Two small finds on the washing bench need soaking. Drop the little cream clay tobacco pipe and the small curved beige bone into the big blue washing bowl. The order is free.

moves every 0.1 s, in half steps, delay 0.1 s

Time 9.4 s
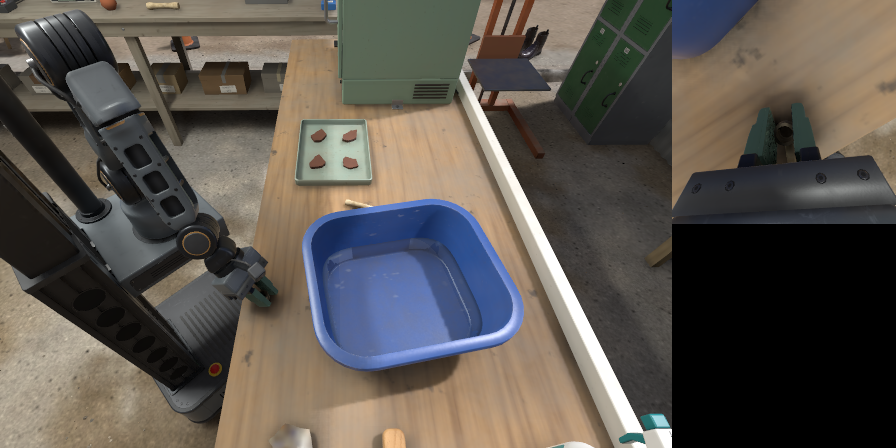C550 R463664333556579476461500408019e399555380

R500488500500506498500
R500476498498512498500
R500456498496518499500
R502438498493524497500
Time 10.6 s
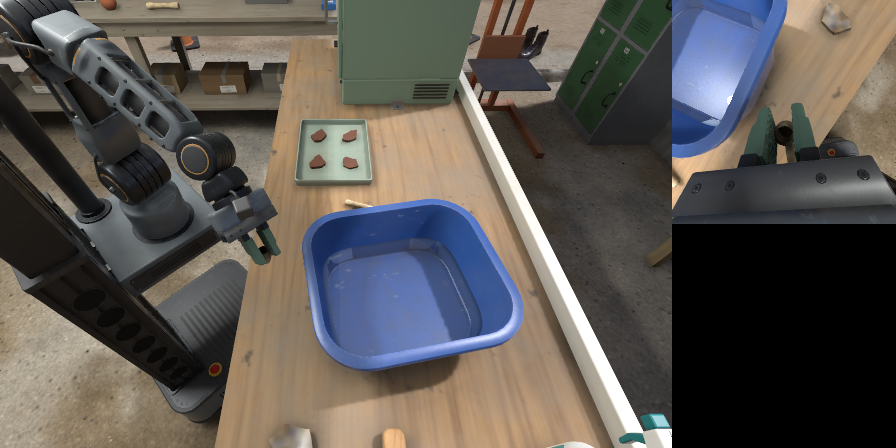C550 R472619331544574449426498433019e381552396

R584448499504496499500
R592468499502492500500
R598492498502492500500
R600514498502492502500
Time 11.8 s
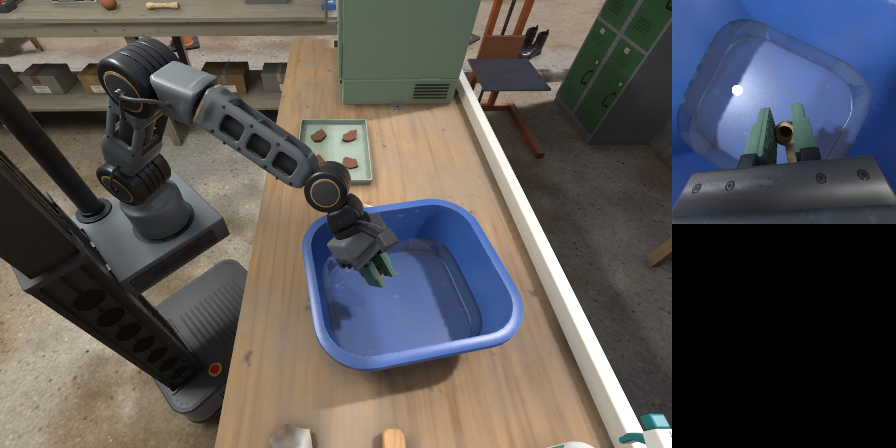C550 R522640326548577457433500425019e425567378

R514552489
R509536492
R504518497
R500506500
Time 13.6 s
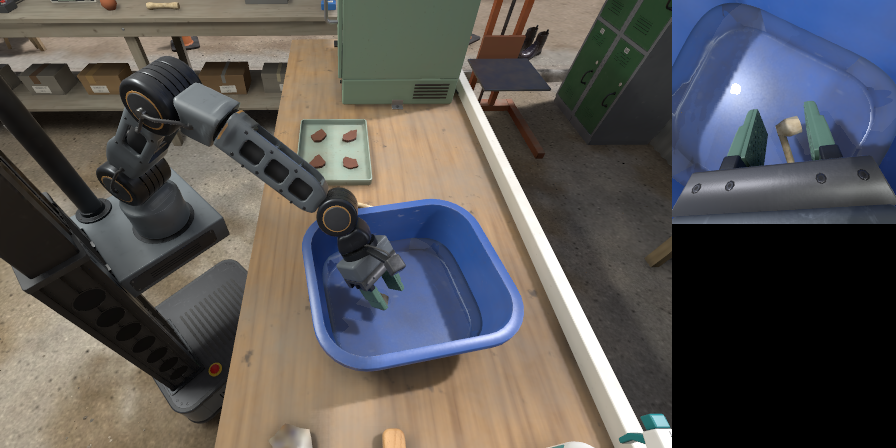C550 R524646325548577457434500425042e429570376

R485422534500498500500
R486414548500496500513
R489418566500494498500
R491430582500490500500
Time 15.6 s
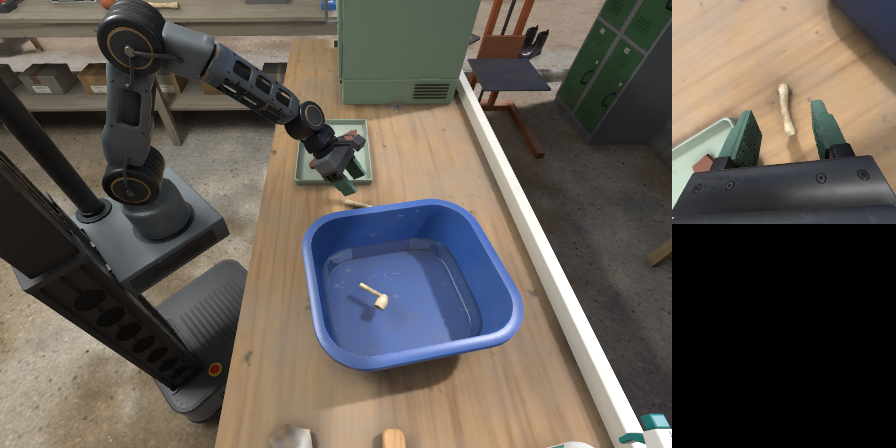C550 R512651403560577477464500407055e415560402

R505516497
hold
hold
hold
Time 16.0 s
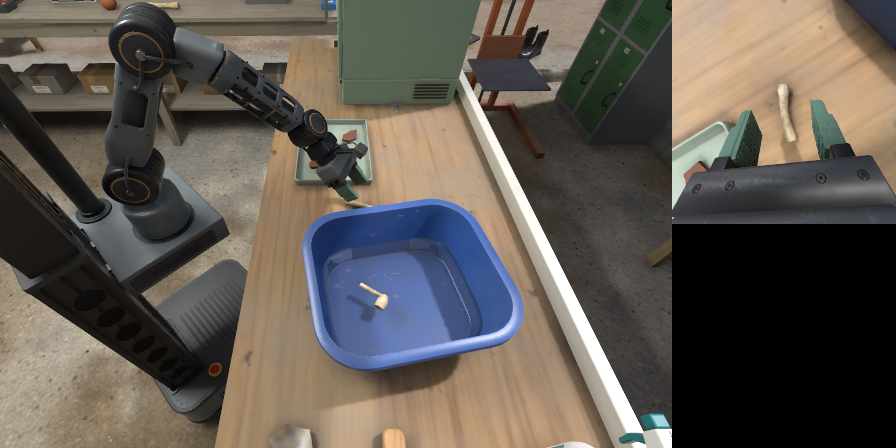C550 R512653403560577477464500407055e417560402

R513526495
R525550491
R525552491
R517536494500502498485
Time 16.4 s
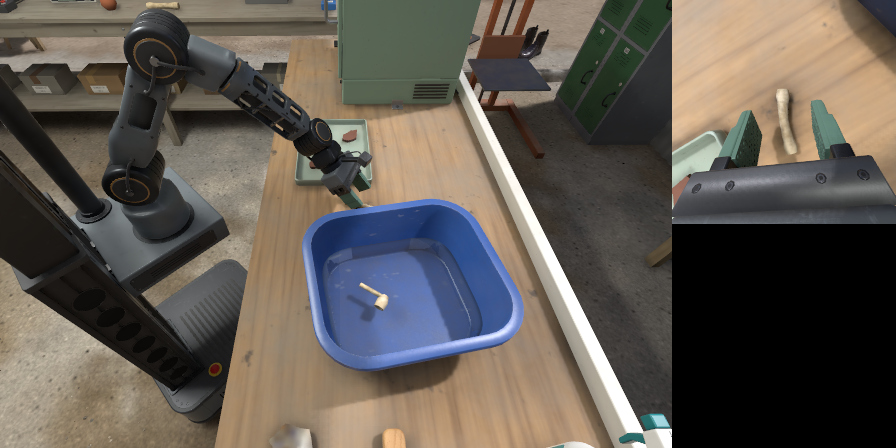C550 R516661401559577477464500407055e424564403

R510524498
R508520498500500500500
hold
hold
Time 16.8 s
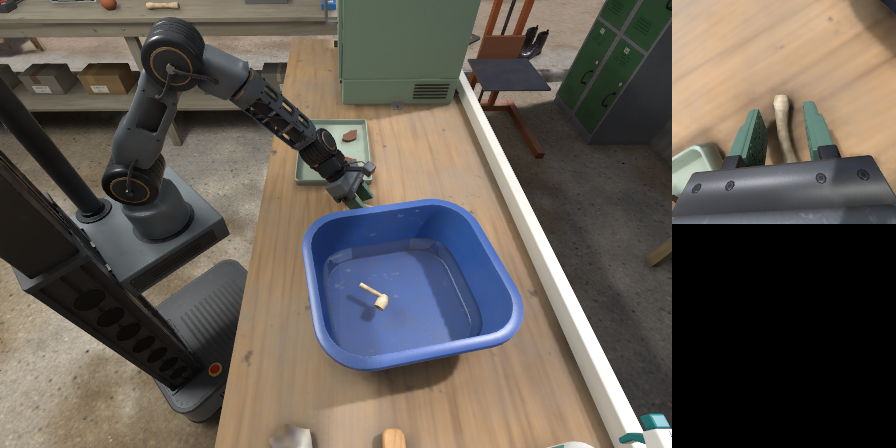C550 R518665401560577477464500407040e427567403

hold
R500500500500500500460
hold
hold
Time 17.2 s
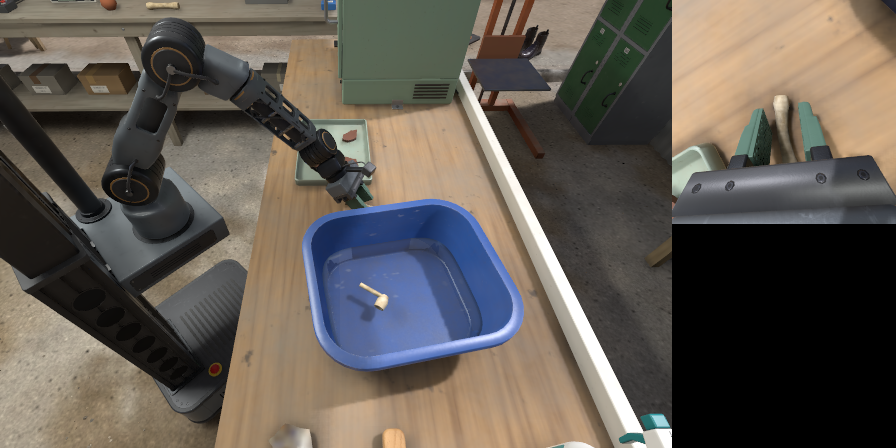C550 R518665401560577477464500407023e427567403

hold
hold
hold
hold
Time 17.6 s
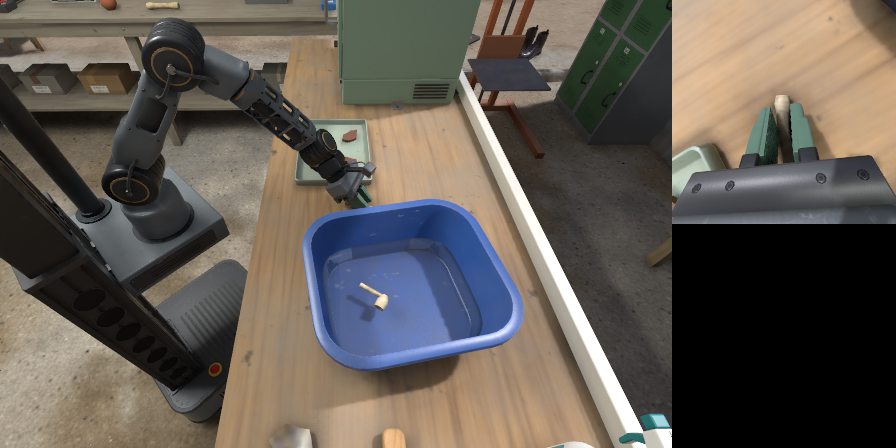C550 R518665401560577477464500407017e427567403

hold
R500482498
R500460498498504498500
R501436494498506498500
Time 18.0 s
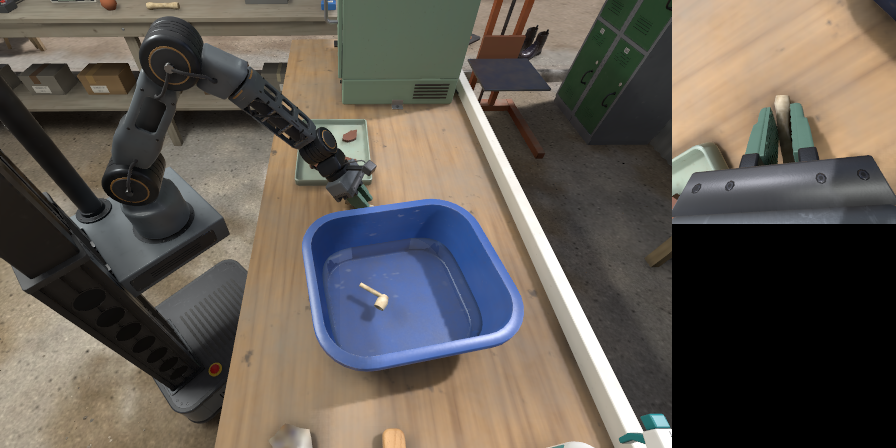C550 R518659400560576475462499408017e425565403

R502420489500508498500
R504410479500508500500
R506404470500510500500
R510404461500510500500
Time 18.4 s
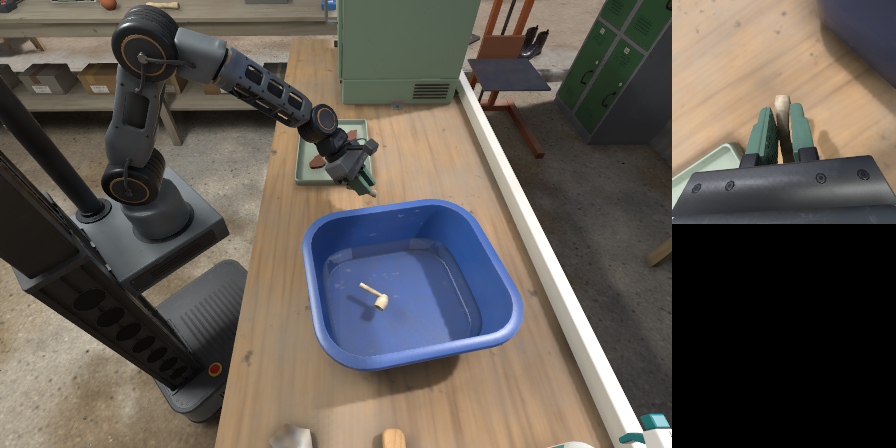C550 R519642396559576472457500410017e417560400

R514406452500512502500
R516414441502512502500
R519422433500510500500
R522436422500510498500
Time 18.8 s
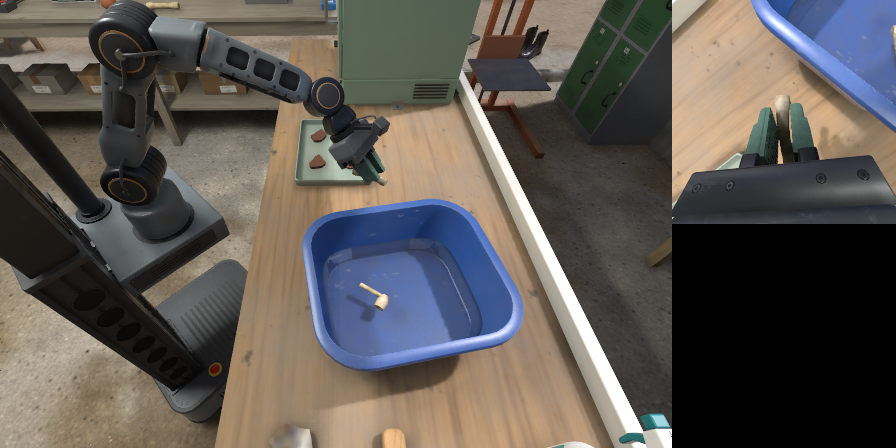C550 R522621382556576467449500414017e413558397

R526452417500512500500
R530474408500514500500
R532494401498514500500
R531518404498512500500
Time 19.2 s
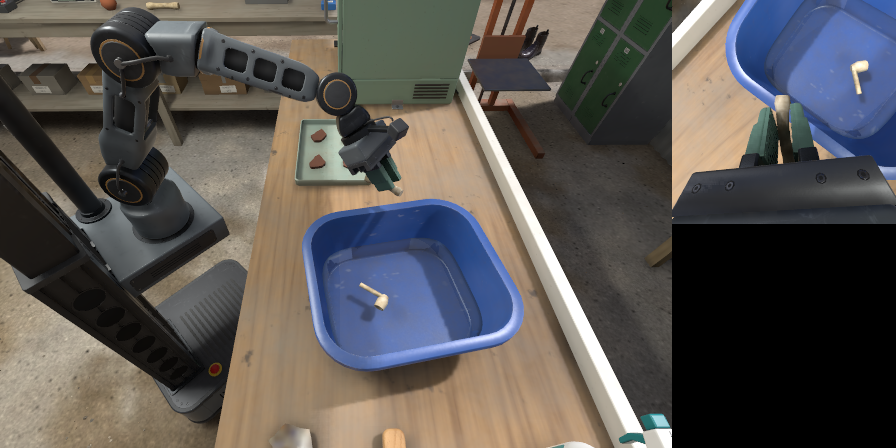C550 R528617364552577462442500419017e418561392

R530536410500512498500
R530554418500510498500
R528570427500508500500
R526580437500508500500
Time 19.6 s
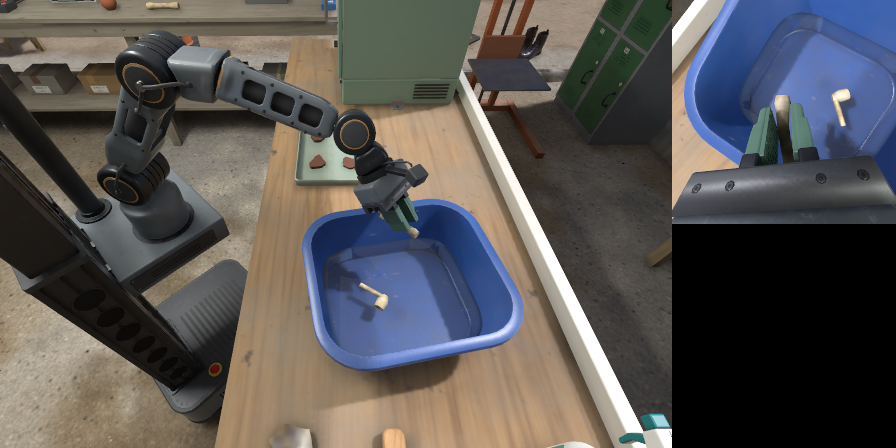C550 R533628346549577459436500423017e428568385

R525584446
R522580461498502500500
R517572472
R511552483
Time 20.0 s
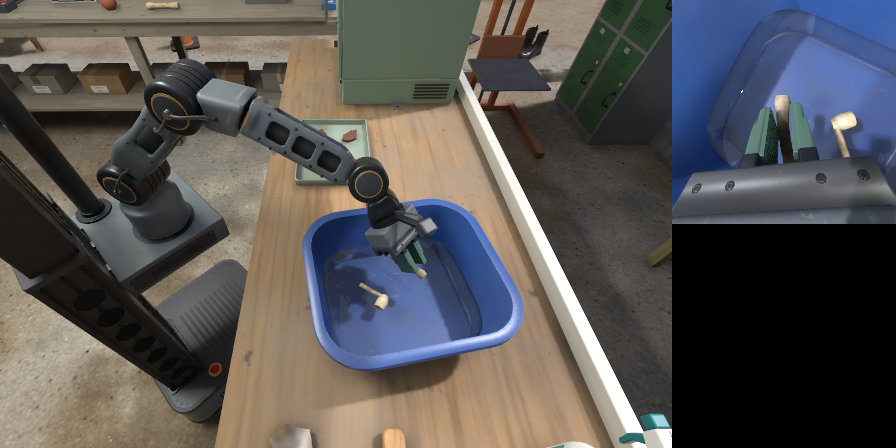C550 R538645336548577457434500425017e437576380

R509534492
R504518499
hold
hold
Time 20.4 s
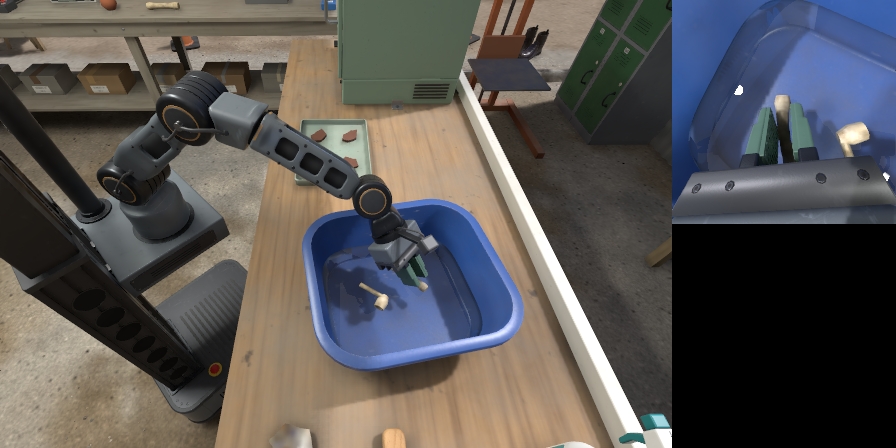C550 R539649335548576457434500425017e439579379

R500498500
R500500500500500500523
hold
R500500500
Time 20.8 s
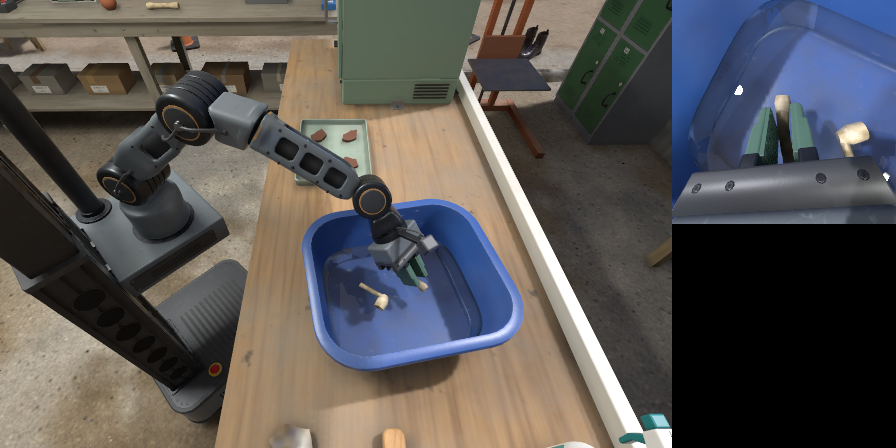C550 R539649335548576457434500425017e439579379

hold
hold
hold
hold
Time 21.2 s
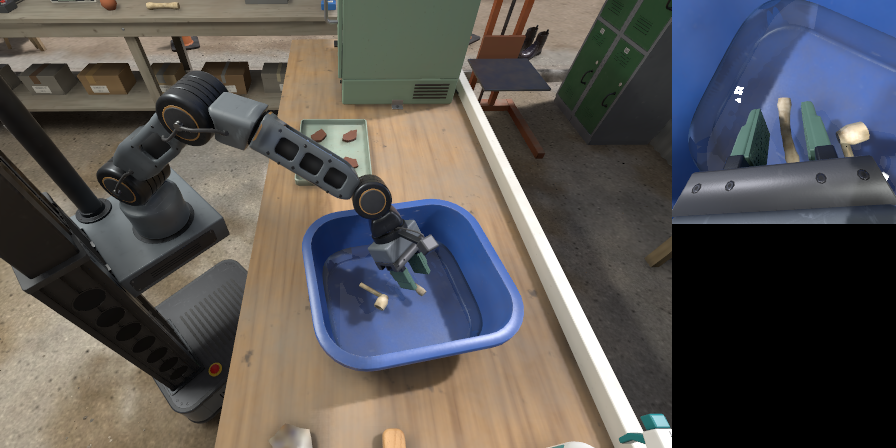C550 R539649335548576457434500425040e439579379

hold
R498496500
R493478506
R486454509
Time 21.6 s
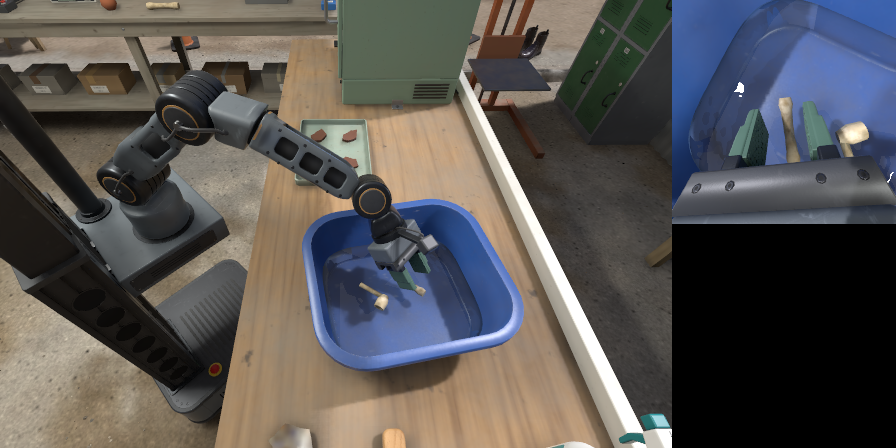C550 R538646336548576457434500425040e438578379

R476432513
R467422517500500500540
R457420519500500500540
R453424518500500500540
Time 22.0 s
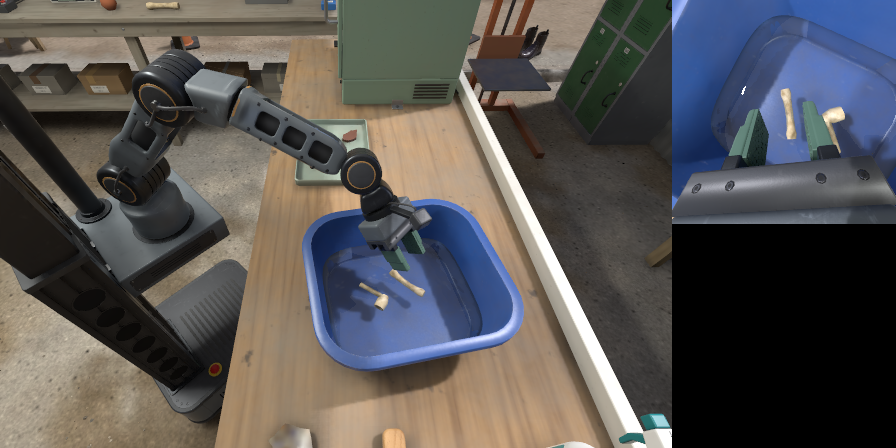C550 R532632339549576457434500425040e429568383

R448426517500502500540
R444428518500502500540
R441430519500500500540
R440436517500500500533
